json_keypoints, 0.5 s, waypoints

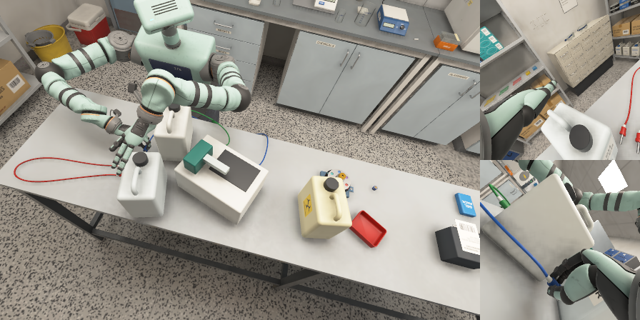R 521 35 61, 14 47 -87, 1 88 48, 9, tips 12 26 104, 21 47 106, 5 49 105. L 646 102 251, -3 -25 -97, -99 13 0, 25, tips 47 -87 62, 23 -121 81, 4 -129 86. Base. Camera 976 422 853, -53 -3 -85, -22 97 11
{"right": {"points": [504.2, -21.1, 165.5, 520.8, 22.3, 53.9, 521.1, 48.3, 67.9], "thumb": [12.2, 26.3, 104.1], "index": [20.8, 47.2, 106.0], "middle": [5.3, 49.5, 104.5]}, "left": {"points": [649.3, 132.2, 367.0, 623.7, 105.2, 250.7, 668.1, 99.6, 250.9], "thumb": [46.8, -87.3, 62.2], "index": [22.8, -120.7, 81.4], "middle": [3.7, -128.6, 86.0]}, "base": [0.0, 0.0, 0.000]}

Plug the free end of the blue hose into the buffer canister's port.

{"right": {"points": [530.5, -2.3, 156.3, 542.4, 53.2, 50.2, 540.2, 70.1, 60.6], "thumb": [14.6, 43.1, 98.5], "index": [17.9, 36.9, 101.9], "middle": [4.8, 42.7, 101.5]}, "left": {"points": [649.0, 132.8, 367.1, 623.6, 105.5, 250.9, 667.2, 99.9, 251.0], "thumb": [46.0, -87.2, 62.2], "index": [23.1, -120.2, 82.0], "middle": [4.2, -127.8, 86.7]}, "base": [0.9, -0.2, 0.000]}
